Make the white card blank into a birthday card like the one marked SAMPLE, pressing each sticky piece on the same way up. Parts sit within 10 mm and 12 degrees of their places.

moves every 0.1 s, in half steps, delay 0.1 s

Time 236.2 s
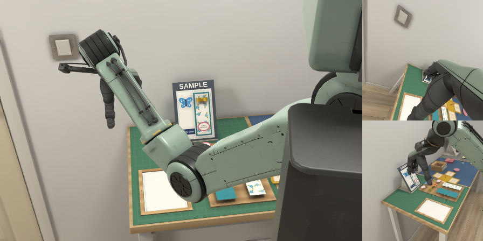C533 R452649493500600500519500598115t519487648i527625649m505626650r484626645e503641414

hold
Rm500498500
Ri497500500m500477498r500488501
Ri495500500m501448482r500451492
Ri493500499m502436455r502430465
Rm502454450r503440438
Rm502480464r504472445
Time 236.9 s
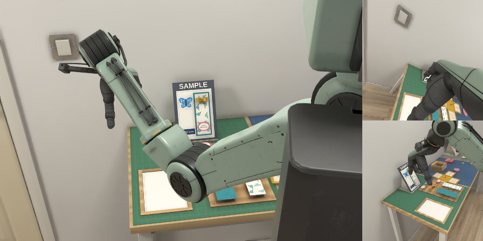C533 R452649493500600500519500598084t519487647i520622650m507558609r486554611e503641414

Rm501495486
Rm500498492r500500491
Ri500501500m500500494
R503502500500496500500t500503501i500497500
R506504500500488500500t500507501i500494500
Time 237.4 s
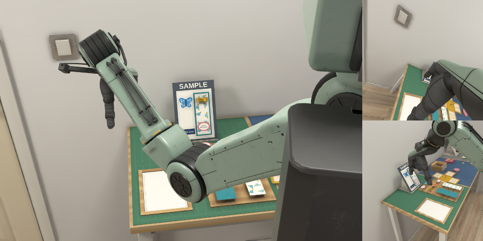C533 R452650493500600500518500598080t520487648i520620650m508553590r487548580e503641414

R516510499500478500500t500510501i500491500
R530518500501468501500t500511500i500490500
R545530499501458501500t500510500i500490500
R558538501500454500500t500510500i500495500
R565544500500454500500t500505500i500495500
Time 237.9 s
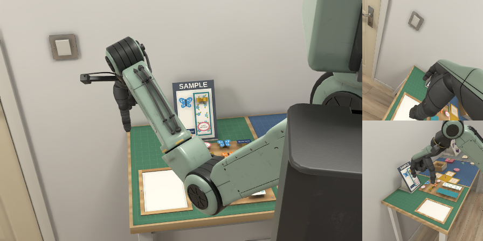C533 R462656493500600501485499599057t520504649i520605650m508553589r487548580e516651412

R569548499500454503500t500505500
R572552499500454503500t500501500i500499500
R574552501500454500500t500505500i500495500m500500498r500501498
R575554502500454500500t500501500i499500500m500499500r500500499
R576556501500456500500t500502500i500498500
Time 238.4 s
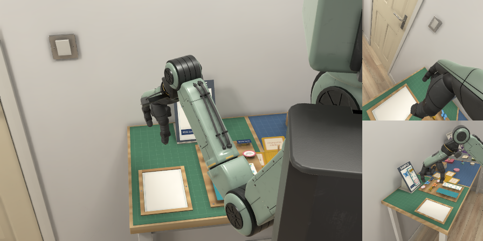C533 R482670493499600501444499583048t520509649i520601650m508553588r487549579e536661406

R576556501500456500500i500502500m500500501r500500501
R576556501499456501500i500501500
R576556501499456501500
R574556501500456500500
R572558499500454500500
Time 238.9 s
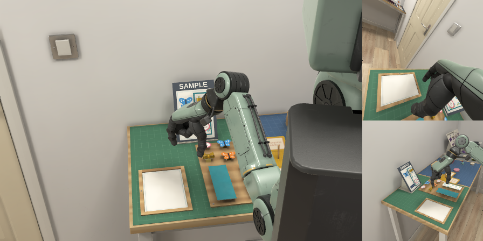C533 R502686493498600500415498552049t520510649i520602650m508553589r487549580e548664404

R571558500500454500500
R569556502500454500500
R566556502500454500500
R555550501500456500500
R544544501501460499500
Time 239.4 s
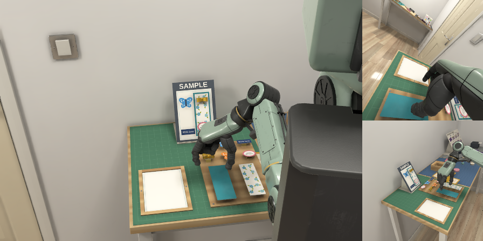C533 R520701492497600500401497511049t520510649i520602650m508553589r487549580e556661410

R533536500501468499500
R520530498500474500500
R511522501500482500500
R506518500501490499500
R501512501
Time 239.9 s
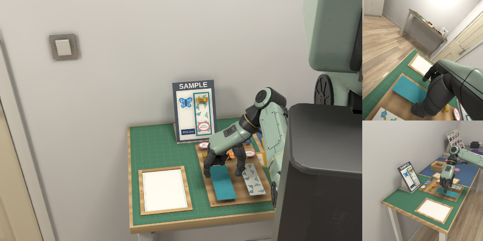C533 R526709492497600500401497489049t520510649i520602650m508553589r487549580e557658415

hold
R500500500499500499500
hold
R500500500500500500500
R499502501
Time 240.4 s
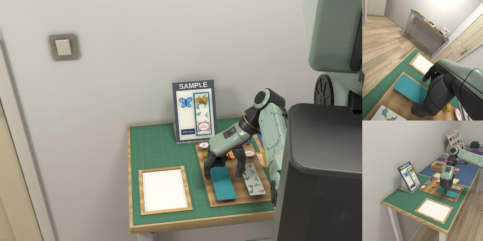C533 R526710493498600500401498489049t520510649i520602650m508553589r487549580e557658416

R499506501500500497500
R496508501
R496510501500500497500
R497510503
R500510503501500499500
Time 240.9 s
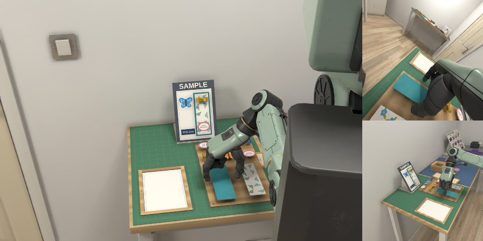C533 R525712493500600500401500489049t520510649i520602650m508553589r487549580e556658416

R500510500
R500512497
R500512500
R500512500
R500510500
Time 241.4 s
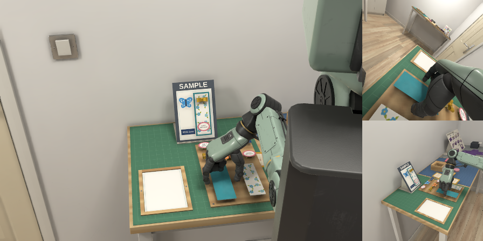C533 R525715493500600500401500489049t520510649i520602650m508553589r487549580e556658416

R500510500
R500510500
R500512500
R500512500
R500500500
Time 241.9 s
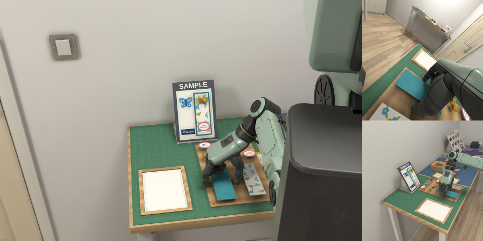C533 R525718493500600500401500488049t520510649i520602650m508553589r487549580e556658416

hold
hold
hold
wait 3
R501494501500500503500t500503500i500497500
R503490500500500506500t500504500r500500499
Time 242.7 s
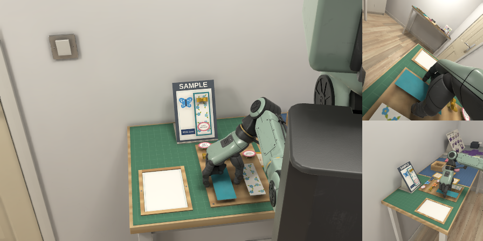C533 R525718493500600500401500489049t520510649i519603650m508553589r487549580e556658416

Rt500507500i501494500m500500496r500500496
Rt500501500i500499500m500500501r500499500
Rm500500501r500500501
hold
Rt500501500i500498500
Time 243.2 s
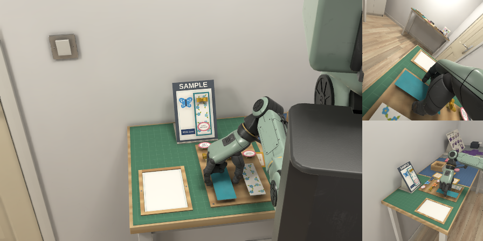C533 R525717493497600500401497489043t520513649i520599650m508553589r487548579e557658416

Rt499505500i500495500
hold
Rt500505500i500495500
Rt500504500i500495500
Rt500504500i499500500
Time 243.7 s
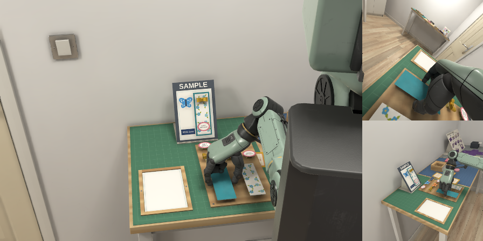C533 R525716493497600500401497489036t519518649i520594650m508553589r487549579e557658416

Rt500499500i500499500
Rt500503499i500495499m500500499r500500499
Rt500505499i501492499m500500496r500500496
hold
Rt501507500m500500496r500500496
R499496501m500500496r500500497
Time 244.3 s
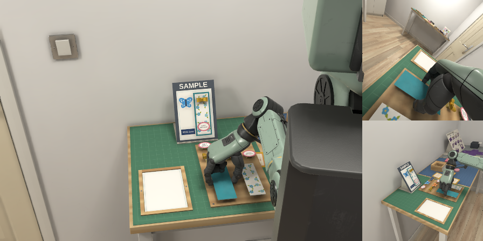C533 R525717493497600500401497489034t519519648i519592650m508553585r487549575e557658416

R494486500m500500496r500500497
R487474498503500500500m500500496r500501497
R465470497506500500500
R438472494507500499500t500506499m500500497r500501497
R415482493508500500500
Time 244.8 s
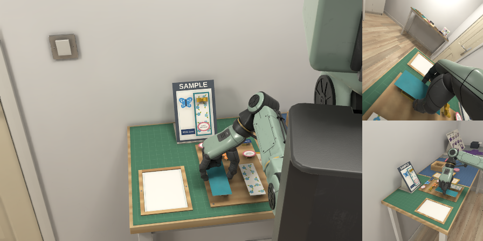C533 R517710493498600504401498489034t520519649i519592650m508553580r487550571e554659414

R405494494508500500500
R404502496510500499500
R408508494511500501500
R421516493510500502500
R438522494507500502500
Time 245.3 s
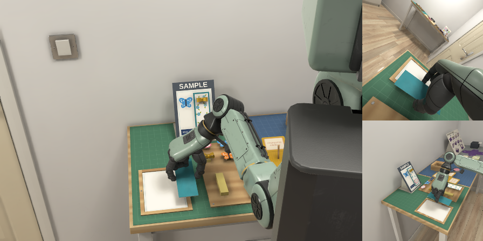C533 R493711492499599512401500488034t520519649i520592650m508553578r487550569e545660410

R459526497507500502500
R476528500
R489522499504500502500
R497514500
R501506499
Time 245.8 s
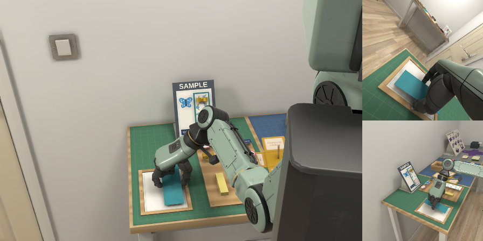C533 R486717492498599516401500488034t520519649i520592650m508553578r487550569e543661409

hold
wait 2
R500502500t500503500i500497500
Rt501500500i500499500
Rt500499500i500501500
Rt500499500
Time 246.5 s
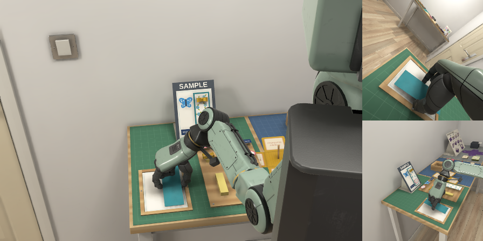C533 R486718492498599517401500488035t520518649i519593650m508553578r487550569e543661409

Ri500501500
Rt500499500i500501500
Rt500495500i500505500m500500501r500500501
Rt499493500i500507500m500499505r500499505
Rm500500507r500499507
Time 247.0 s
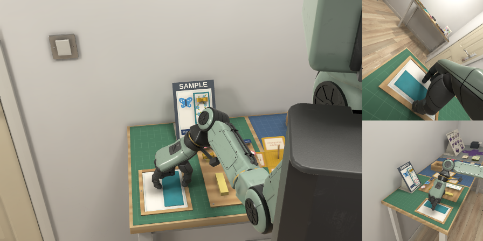C533 R486718492498599517401500488043t520514649i519598650m508552580r487549571e543661409

Rt500497500m500500507r500499507
Rm500500506r500500505
R497496500500500503500i500501500m500500504r500500503
R490492498500500506500r500500502
R472490496500500506500
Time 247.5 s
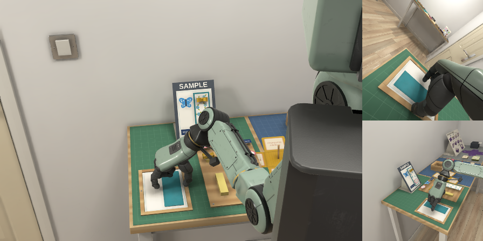C533 R485717491496599516401498488047t520511649i519601650m508552589r487549579e543661409

R455492495498498504500
R451498496498498504500
R459504497
R476506497
R490508498
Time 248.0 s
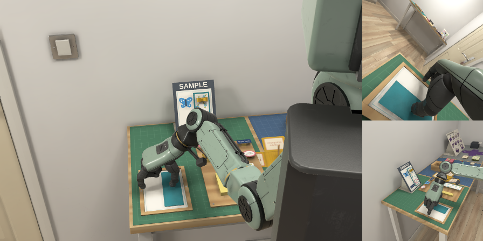C533 R474717490493599515401495488047t520511649i519602650m508552589r487549580e539659410

R499510499
R500508500
R501510499
hold
hold
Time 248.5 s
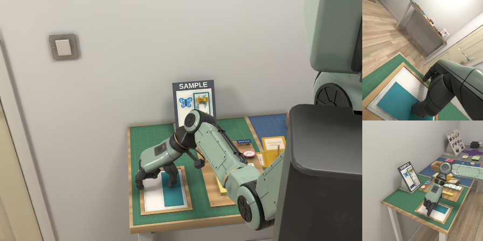C533 R474718490494599516401496488047t519510649i519602650m508552589r487549580e539659410

R507496502
R517482501497500503500
R539472505496500501500
R562470506494500500500
R582472507494500500500
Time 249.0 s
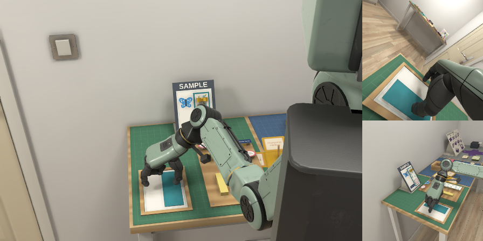C533 R482713491493599513401495488047t520511649i519602650m508552589r487549580e542660410

R592478509493500498500
R596482510
R596486510494500497500
R597488509494500497500
R597490509494500497500
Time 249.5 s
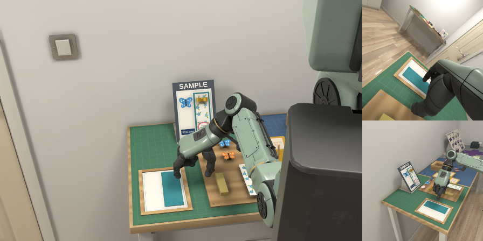C533 R508708493494599509401495488047t520511649i519602650m508552589r487549580e551660412

R597492509493500498500
R599494510493500498500
R599498510494500497500
R596502507493500495500
R586504508
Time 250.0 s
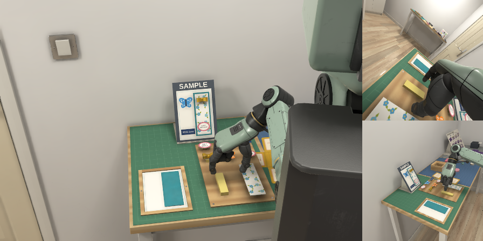C533 R535707495495600504401496489047t520511649i519602650m508552589r487549580e561658416

R572508508494500497500
R554516505494500497500
R538518503
R520518501497500497500
R507516502
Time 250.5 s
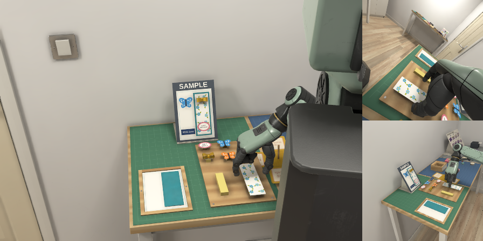C533 R549711496497600500401497489047t520511649i519602650m508552589r487549580e566655420

hold
R500502500
hold
hold
R500510500t500502500i500498500
R500522500t500505500i500495500
